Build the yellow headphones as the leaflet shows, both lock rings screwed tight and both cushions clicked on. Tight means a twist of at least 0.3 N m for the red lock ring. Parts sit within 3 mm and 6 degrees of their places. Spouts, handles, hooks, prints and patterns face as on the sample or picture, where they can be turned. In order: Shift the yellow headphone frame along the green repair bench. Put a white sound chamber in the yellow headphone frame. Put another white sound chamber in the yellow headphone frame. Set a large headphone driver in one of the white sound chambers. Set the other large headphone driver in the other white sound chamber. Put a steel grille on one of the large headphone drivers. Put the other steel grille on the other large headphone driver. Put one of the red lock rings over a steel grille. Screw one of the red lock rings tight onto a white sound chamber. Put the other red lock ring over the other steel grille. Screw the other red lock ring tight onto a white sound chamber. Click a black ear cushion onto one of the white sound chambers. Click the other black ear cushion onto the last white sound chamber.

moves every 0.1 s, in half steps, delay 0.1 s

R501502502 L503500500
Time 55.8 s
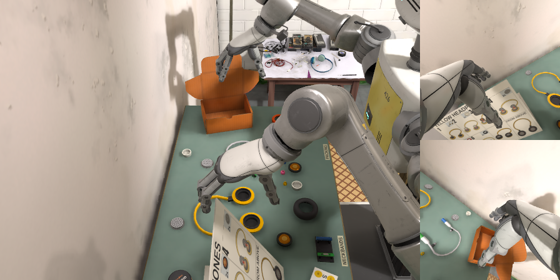C542 R514661502500600500400500502104t509490633i525612635m507613635r489613631e543633585 L506641369500600500600500498104t509510633i525388635m507387635r489387631e586646324

R501498502 L503498500
R503492500e500492500 L501492502e497492500
R503484500e500482500 L503484503e497484500
R503476500e500474500 L504476502e498474501
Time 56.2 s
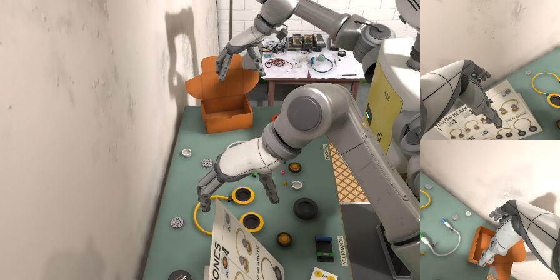C542 R514659502500600500400500502104t509490633i525612635m507613635r489613631e543631585 L506639369500600500600500498104t509510633i525388635m507387635r489387631e586644324

R504470502e500468500 L503470500e498468501
R503462503e500462500 L501462502e496462501
R501456502e500456500 L503454503e494456502
R501452502e502454499 L504450502e493456504
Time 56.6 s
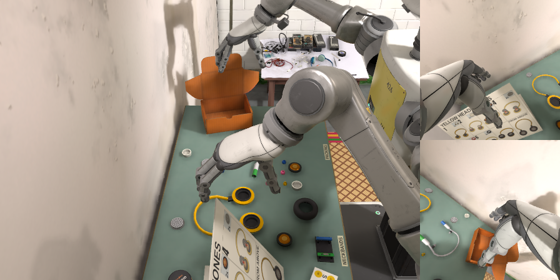C542 R514651502500600500400500502104t509490633i525612635m507613635r489613631e543622585 L506630369500600500600500498104t509510633i525388635m507387635r489387631e585636324

R503456500e500458500 L503456500e494460502
R504460502e500460500 L501460502e496460501
R501462502e500460500 L501460502e497458500
R501460502e500460500 L504458502e498458501
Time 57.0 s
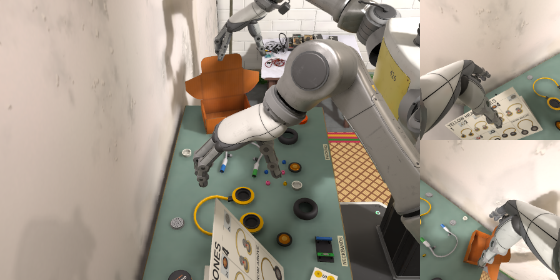C542 R513640502500600500400500502104t509490633i525612635m507613635r489613631e544613585 L506620369500600500600500498104t509510633i525388635m507387635r489387631e585627325

R503466500e500464500 L504464502e500464500
R504468502e500466500 L503468500e497468500
R503466503e498464501 L501466502e497466500
R501460502e500458500 L501460502e497458500
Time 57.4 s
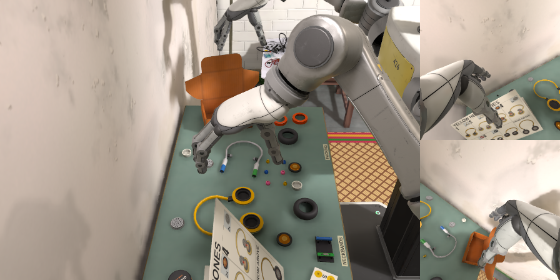C542 R514633502500600500400500502104t509490633i525612635m507613635r489613631e544605585 L506613369500600500600500498104t509510633i525388635m507387635r489387631e585619325

R503458500e499456498 L504456502e498456501
R503458500e500458500 L504458502e498458501
R503462503e500462500 L503462500e497462500
R503460503e500460500 L501460502e496460501
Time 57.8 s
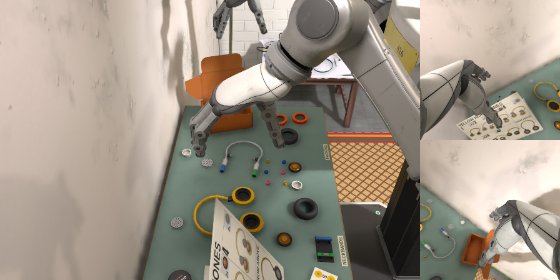C542 R514624502500600500400500502104t509490633i525612635m507613635r489613631e544596585 L506604369500600500600500498104t509510633i525388635m507387635r489387631e585610325

R503460500e500458500 L503460503e498458501
R503466500e500462500 L504464502e500462500
R501466502e500464500 L503466500e498464501
R501464502e500464500 L501464502e496464501
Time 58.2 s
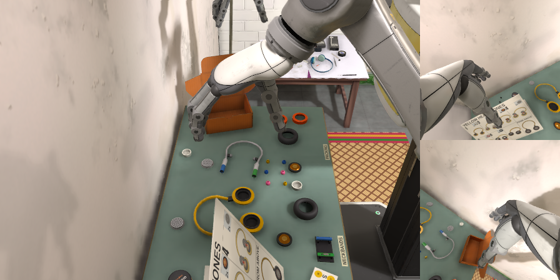C542 R513614502500600500400500502104t509490633i525612635m507613635r489613631e544588585 L506594369500600500600500498104t509510633i525388635m507387635r489387631e585601325

R503464503e500464500 L503462503e496464501
R504466502e500464500 L504464502e497464500
R504466502e500462500 L504466502e500464500
R503462500e500462500 L503462500e497462500
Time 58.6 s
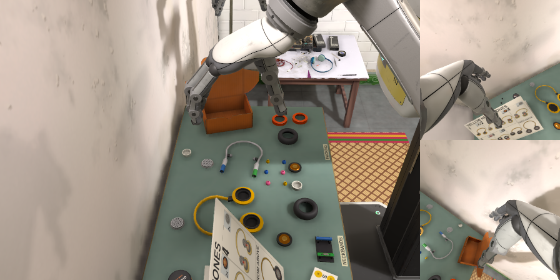C542 R514608502500600500400500502104t509490633i525612635m507613635r489613631e544580585 L506587369500600500600500498104t509510633i525388635m507387635r489387631e585593324

R501464502e500462500 L503464500e497462500
R501462502e500460500 L503462503e497462500
R504460502e500460500 L503460503e496460501
R504462502e500462500 L504462502e497460500
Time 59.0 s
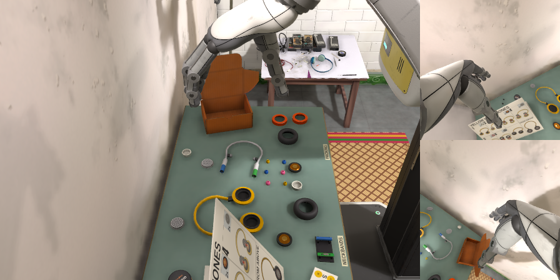C542 R514599502500600500400500502104t509490633i525612635m507613635r489613631e544571585 L506579369500600500600500498104t509510633i525388635m507387635r489387631e585585325

R504462502e500462500 L503462500e498460501
R501464502e500464500 L503464500e497464500
R501464502e500462500 L504464502e496464501
R503466500e500462500 L503464503e497462500
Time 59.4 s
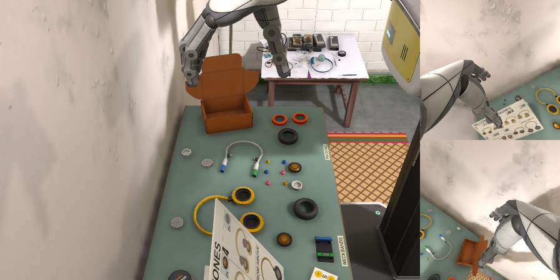C542 R513591502500600500400500502104t509490633i525612635m507613635r489613631e544563585 L506571369500600500600500498104t509510633i525388635m507387635r489387631e585576324

R504470502e498466501 L503468503e502464499
R503478503e498472501 L504476502e503468497
R503486503e498480501 L503486500e501480502
R503494500 L503494500
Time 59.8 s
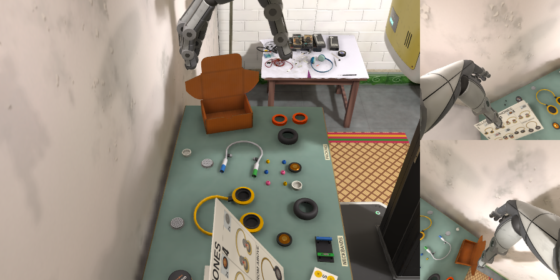C542 R514585502500600500400500502104t509490633i525612635m507613635r489613631e543557585 L506565369500600500600500498104t509510633i525388635m507387635r489387631e586570324

hold
hold
hold
hold
R504502502
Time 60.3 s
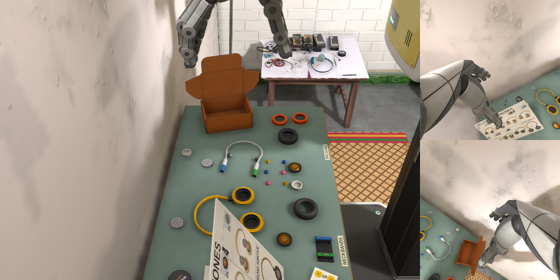C542 R514585502500600500400500502104t509490633i525612635m507613635r489613631e543557585 L506565369500600500600500498104t509510633i525388635m507387635r489387631e586570324

R505510496495502497500
R508520488488504492500e501506504
R512532480481508490500e502506506
R518544472475512485500e502508506
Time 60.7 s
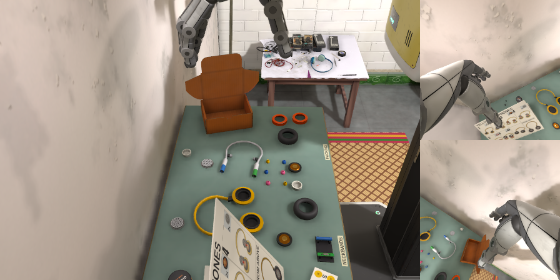C542 R515589498505600492400505505104t509490633i525612635m507613635r489613631e543558586 L506565369500600500600500498104t509510633i525388635m507387635r489387631e586570324

R526552466468516477500e502514509
R532560461463520471500e502522512
R539566456458528462500e502526512
R546568452455536454500e502528512
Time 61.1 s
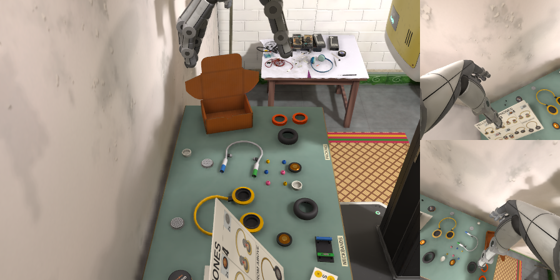C542 R522602488522591465406529516104t509490633i525612635m507613635r489613631e543562587 L506565369500600500600500498104t509510633i525388635m507387635r489387631e586570324

R552566450451544447500e504532517
R556560452450554435500e508534522
R556556454452564426500e508534519
R551552458454572416500e511536522 L503500503
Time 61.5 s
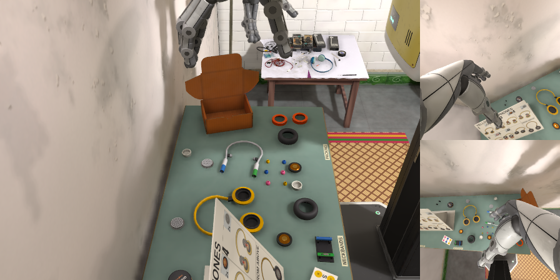C542 R533613475534557425440574529104t509490633i525612635m507613635r489613631e544569591 L506565369500600500600500498104t509510633i525388635m507387635r489387631e586570324

R542546463458580408500e512540524
R530544470462588400500e514542520
R519546479468594392500e515542521
R506552492474598387500e517542524
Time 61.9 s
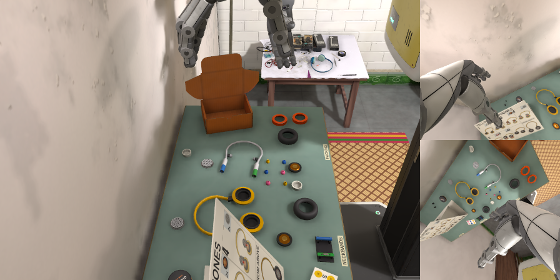C542 R538621467501516401523596515104t509490633i525612635m507613635r489613631e547577595 L506565369500600500600500498104t509510633i525388635m507387635r489387631e586570324

R497560505479602383500e520542528
R487572519484604379500e520542525
R486584530486604379500e522538523
R486594543489604382500
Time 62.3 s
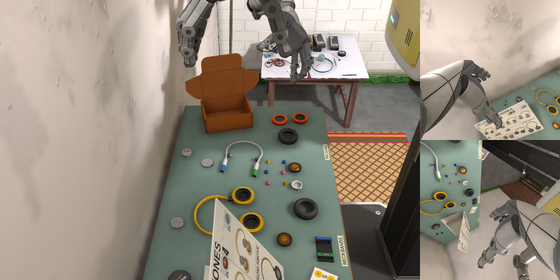C542 R533636470445529422581542458104t509490633i525612635m506613635r489613631e551585600 L506565369500600500600500498104t509510633i525388635m507387635r489387631e586569324

R492602553490602387500
R498606564492602393500
R507610572494600401500e525528521
R517608577497596412500e522522518
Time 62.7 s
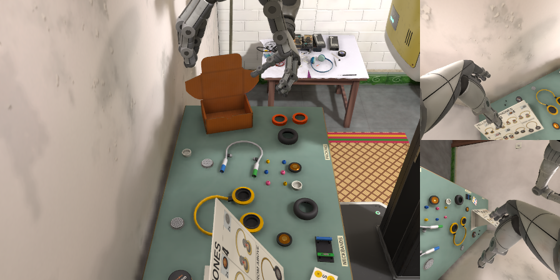C542 R532660485443574465536484408104t509490633i525612635m506613635r489613631e556593604 L506565369500600500600500498104t509510633i525388635m507387635r489387631e586570324

R523602579499590423500e521518516
R531594578501584432500e519514513
R534584576503578443500e517514512
R536574569505568452500e515514509
